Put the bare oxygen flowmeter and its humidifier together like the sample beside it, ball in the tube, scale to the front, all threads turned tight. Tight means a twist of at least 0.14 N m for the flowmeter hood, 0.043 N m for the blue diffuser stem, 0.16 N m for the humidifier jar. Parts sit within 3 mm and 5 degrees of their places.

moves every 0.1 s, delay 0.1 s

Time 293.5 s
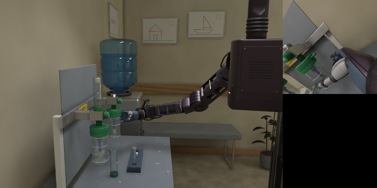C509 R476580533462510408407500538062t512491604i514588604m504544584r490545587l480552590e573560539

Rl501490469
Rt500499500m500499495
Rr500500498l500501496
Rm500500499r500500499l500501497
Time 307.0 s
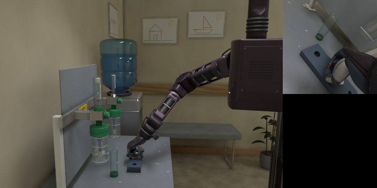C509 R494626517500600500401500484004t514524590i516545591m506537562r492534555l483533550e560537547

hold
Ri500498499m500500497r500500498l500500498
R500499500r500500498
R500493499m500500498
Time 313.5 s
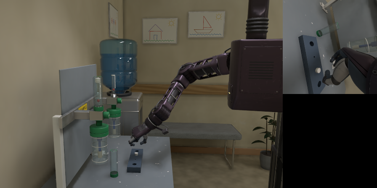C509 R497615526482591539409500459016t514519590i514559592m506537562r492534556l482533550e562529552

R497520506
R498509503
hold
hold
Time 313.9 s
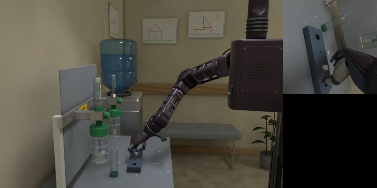C509 R496621528482591539409499459016t514519590i514559592m506537562r492534556l482533550e562533550

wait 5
R500503501
R499507503500501499500t501505500i500495500
R498511504
R498511503i501495500
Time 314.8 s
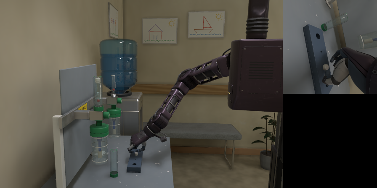C509 R495622529483591539409500460013t514521591i514557592m506537562r492534556l482533550e562534549

Rt500502500i500495500
Ri500495500
R501500499t500502500i500495500
Rt500498500
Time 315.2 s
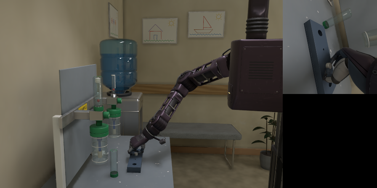C509 R495625530483591539408500460007t514524591i515551592m506537562r492534556l482533550e562536549

Rt500501499i500498499
R501499500t501504498i501496497m500500498r500500498l500500498
R501494500t501507497i501495497m500500497l501500498
R500487499r500500497
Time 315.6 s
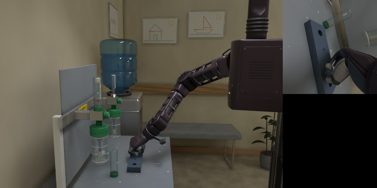C509 R495625530483591539408500460006t515525590i515550591m506537561r492534555l482533549e562535549

R501474497t500507498i501493498m500500497l501501498e500479508
R502462495i501493497r500500498e502471511
R503451493m500500497r500500498l500500498e503465512
R503446492r500500498l500500498e508465513
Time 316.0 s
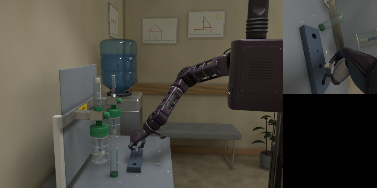C509 R495614529483591539408500460005t514525590i515550592m506537558r492534552l483534547e563525553

R502442491e512467513
R502442491t501506497m500500498r500500498l500500498e511468510
R501441490e508466507
R500442490
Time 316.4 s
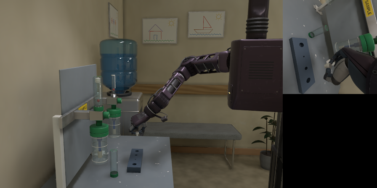C509 R496591526483591539408500460005t514525590i515550592m506537555r492534550l482533545e567512557

R499442490m500501498r500501498l500501499
R498442491
R496441491e504466498
R495442491e503465496
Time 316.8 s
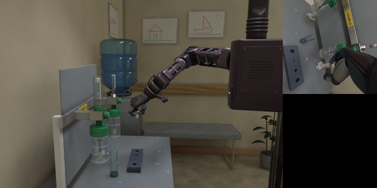C509 R495568523483591539408500460006t514525590i515550592m506538553r492534548l482534543e569499557

R493443491e502466494
R492443491e502469493
R489443491e500468490
R486443492
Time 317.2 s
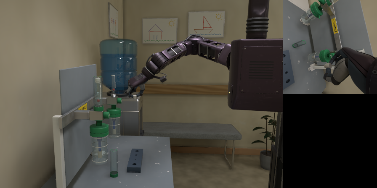C509 R492546520483591539408500460006t514525590i515550592m506538553r492535548l482534543e570486555

R481445493
R477447494
R470454495
R464463497
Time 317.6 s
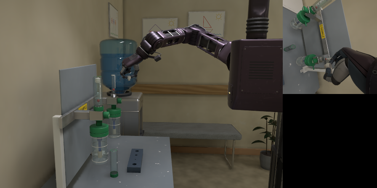C509 R484524518483591539409500460006t515525590i515550592m506538553r492535548l482534543e566477549

R463480499500499500500e477493481
R467496501
R479508502
R491512501
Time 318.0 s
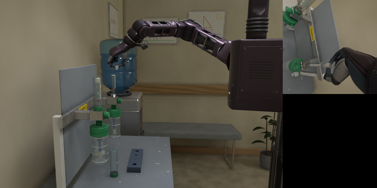C509 R471518518484591538409501459006t515525590i515550592m506538553r492535548l482534543e557476543

R499508499
R502503498501500501500
hold
hold
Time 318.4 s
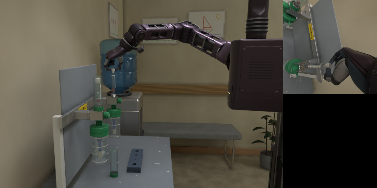C509 R470521518483591539409500459006t515525590i515550592m506538553r492535548l482534543e557477543

hold
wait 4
R501501499
R501502498
R501504498
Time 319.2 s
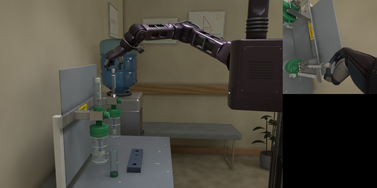C509 R470521518483590539409500459006t515525590i515550592m506538553r492535548l482534543e557477543

R501505498
R501506499
R501505499
R501505499
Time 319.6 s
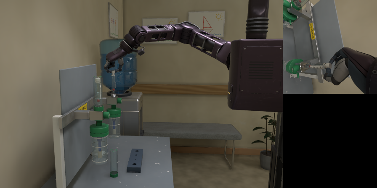C509 R470524518483590539409500459006t515525590i515550592m506538553r492535548l482534543e557478543

R500504498
R500503498
hold
hold
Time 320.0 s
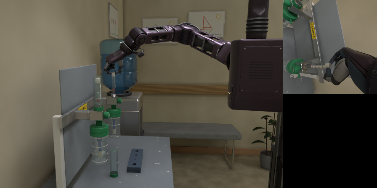C509 R469525518483590539409500459006t514526590i515550592m506538553r492535548l482534543e556478543

hold
R501500499
hold
hold
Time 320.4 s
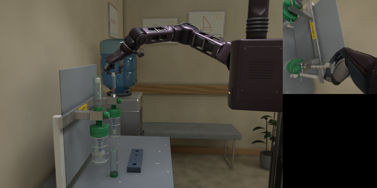C509 R470525518483590539409500459006t514526590i515550592m506538553r492535548l482534543e556479543

hold
hold
hold
hold
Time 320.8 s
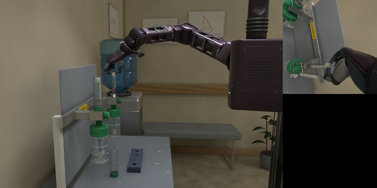C509 R470525518483590539409500459006t514526590i515550592m506538553r492535548l482534543e556479543

hold
hold
hold
hold
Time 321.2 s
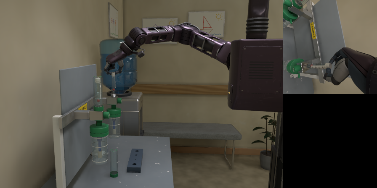C509 R470525518483590539409500459006t514526590i515550592m506538553r492535548l482534543e556479543

hold
hold
hold
R501499499t501504499i501495497r500501499
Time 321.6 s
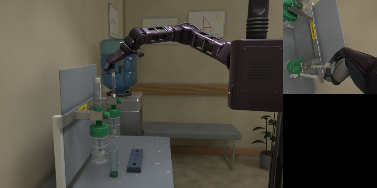C509 R470525518483590539409500459006t514526590i515550592m506538553r492535548l482534543e556479543

R501498499t500501500i500498500r500501500
Rt500499500i500501500r500499500
R500498498t500497500i500503500r500499500
R501496497t499494500i499506499r500499501
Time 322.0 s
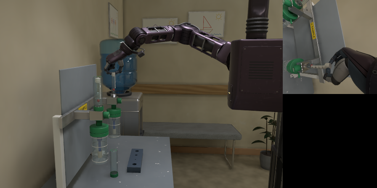C509 R470525518483590539409500459007t515524591i515551592m506538553r492535548l482534543e556478543

R502493495t499492500i499509499m500499504r500500502l500500502
R504487493t499497500i499507500m500500505r500500505l500499503
R504482491i500503500m500500505r500500504l501498503
R504482492t500502500m499500505l500499504
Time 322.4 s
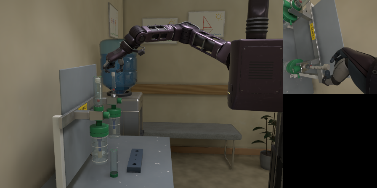C509 R470522517483590539409500459018t514518591i514559592m506538557r492534551l482534546e557476543

R503487494r500500502l500500503e502491496
R502493496m500499504
Rr500500502l500500501
hold
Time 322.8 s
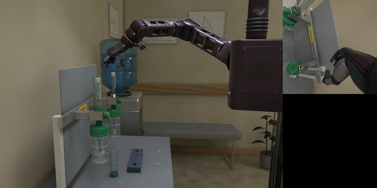C509 R471517515483590539409500459016t514520590i514559592m505537562r492534554l482533549e557474541

Rr500500502l501500501
hold
Rt500499501i500501502
Rt501495507i499507509m499501510r499500503l500499501
Rt501484513i500518513m498512529r499501521l501498512
Rt501476512i502524510m498531539r497522543l499507531
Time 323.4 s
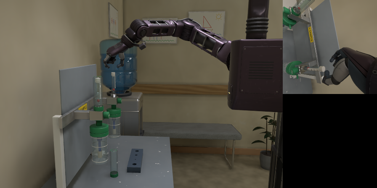C509 R471517515483590539409500459026t515514598i513568601m505537575r491533561l483531553e557474541

Rt500475505i504519504m499548531r497547542l496535539
Rt498484500m500536514r499554524l493555523
Rt498493499i502505499m500522502l495547505
Rm500511499l499521496
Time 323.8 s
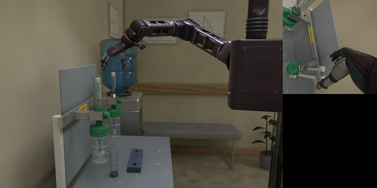C509 R471517515483590539409500459080t513490603i517588605m504582605r489585603l477580589e557474541

Rm500507500r500505499l500506497
Rm500504500l500504498
hold
R501502498t500511501i500488501m500488500r500488500l500486505
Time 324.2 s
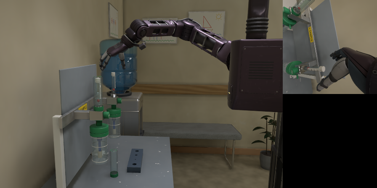C509 R471517515483590539409500459080t513490603i517589604m503589605r490589602l477588586e557474541

R501508495r500488500l500491504
R503519491t500514500i500487500m500488500r500489500l500493503
R504532485t500512500i500489500m500488500r500489500l500491501
R505542481i500494500m500492500r500492500l500492502
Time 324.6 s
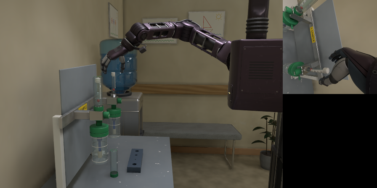C509 R472524512483590539409500459056t513505604i517573605m503574605r490575602l476576591e556476542

R506550477t500506500i500496500m500497500r500492500l500493501
R506555476499500500500t500505500i500496500m500496500e483520495
R505558475t500503500i500498500m500499500r500497500e480524493
R504558475t500507500i500496500m500497500e478529491
